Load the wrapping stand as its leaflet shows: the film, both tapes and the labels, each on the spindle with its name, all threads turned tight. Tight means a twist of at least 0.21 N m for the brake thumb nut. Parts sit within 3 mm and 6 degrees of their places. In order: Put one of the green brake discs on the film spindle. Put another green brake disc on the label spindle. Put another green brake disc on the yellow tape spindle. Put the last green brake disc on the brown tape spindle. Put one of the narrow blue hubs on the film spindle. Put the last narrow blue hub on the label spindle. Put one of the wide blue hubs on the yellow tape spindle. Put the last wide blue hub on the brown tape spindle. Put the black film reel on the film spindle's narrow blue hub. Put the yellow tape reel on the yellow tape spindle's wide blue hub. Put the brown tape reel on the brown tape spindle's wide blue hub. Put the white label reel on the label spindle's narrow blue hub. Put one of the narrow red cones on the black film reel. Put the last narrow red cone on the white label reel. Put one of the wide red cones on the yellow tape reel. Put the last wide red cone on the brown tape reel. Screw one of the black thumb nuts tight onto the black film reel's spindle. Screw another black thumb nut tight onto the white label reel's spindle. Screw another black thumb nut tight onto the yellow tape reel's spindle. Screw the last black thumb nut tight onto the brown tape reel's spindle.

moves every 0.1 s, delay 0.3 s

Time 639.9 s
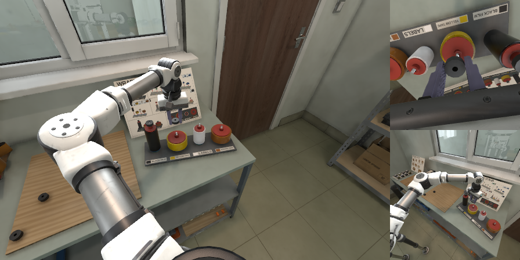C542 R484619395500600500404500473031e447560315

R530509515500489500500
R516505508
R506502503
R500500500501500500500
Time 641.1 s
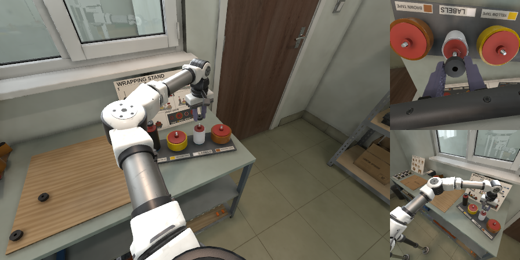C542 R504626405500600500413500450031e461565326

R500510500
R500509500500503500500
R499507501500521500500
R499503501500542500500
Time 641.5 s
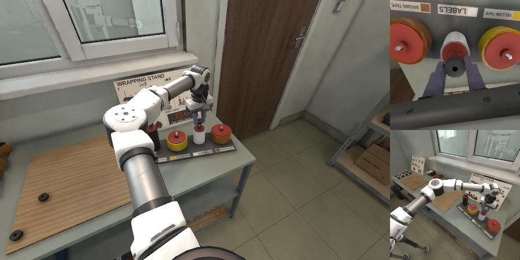C542 R504631405500600500413500450031e461567326

R499501501501555500500
R499501501501558500500
R499501501502558500500
R499501501502558500500
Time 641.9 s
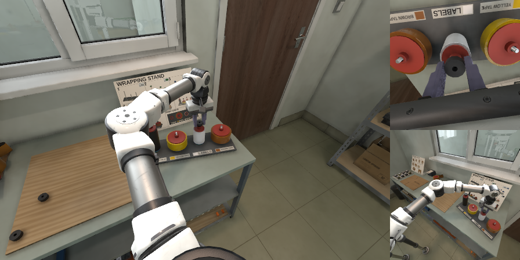C542 R504633405500600499401500485031e461569326

R498501501501558500500
R498501501501558501500
R498501501501558501500
R498501501501558501500
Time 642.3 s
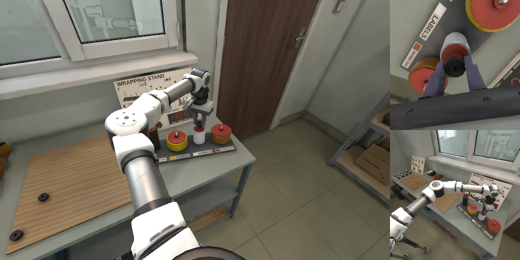C542 R505633405500600500420500560031e461570326

R498501501501558501500
R498501501502558500500
R498501501502558500500
R498501501502558500500
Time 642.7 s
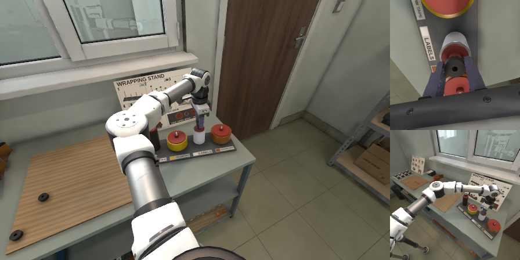C542 R505633405500600499487501599031e461571326

R498500501502558501500
R498500501502558501500
R498500501502558501500
R498500501501558500500
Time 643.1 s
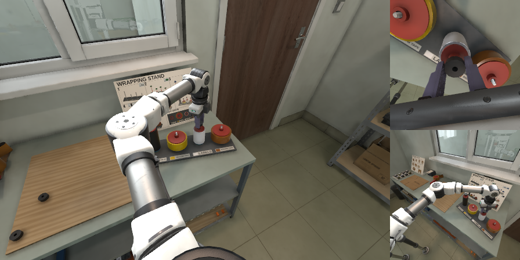C542 R505633405501600499562500579031e460572326

R498500501501558500500
R498500501501555500500
R498500501501536500500
R498500501501515500500
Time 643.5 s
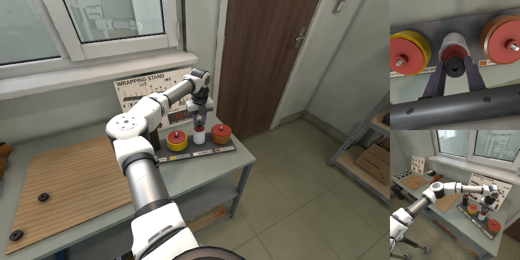C542 R505633405500600499599500511031e461573326

R498500501501503500500
hold
hold
R498500501501500500510
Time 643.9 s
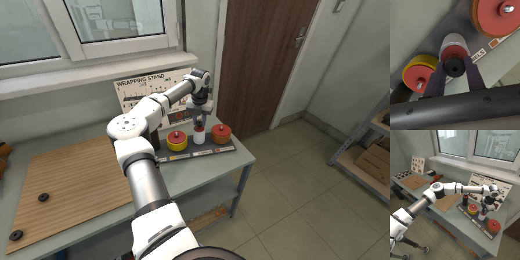C542 R505633405500600499595500470031e461573326

hold
hold
hold
hold
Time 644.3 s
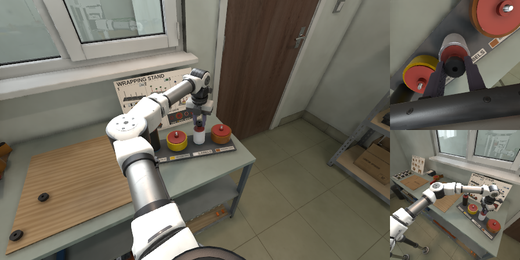C542 R505633405500600500595500469031e460573326

R500500500
R501500500500488500500
R500500500499466500500
R500500500499448500500
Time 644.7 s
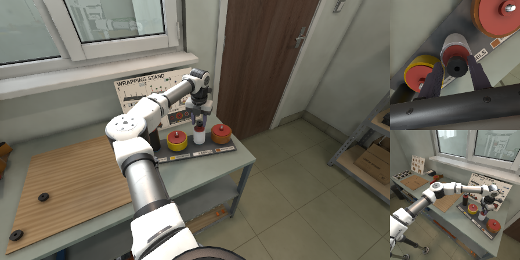C542 R504633405500600500595500469041e460573326

R500500500499441499500
R500500500499440499500e499502499
R499500500499440500500
R500500500499441500500
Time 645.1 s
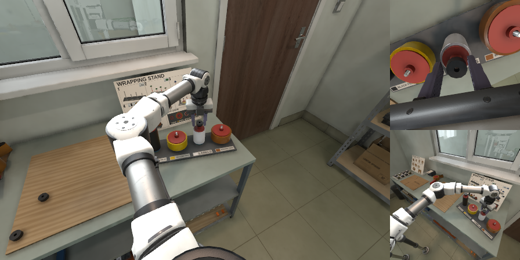C542 R504633405500600500596500528041e460573326

R501499500499441500500
R500499500499440500500
R500500500499440500500
R500500500500441499500
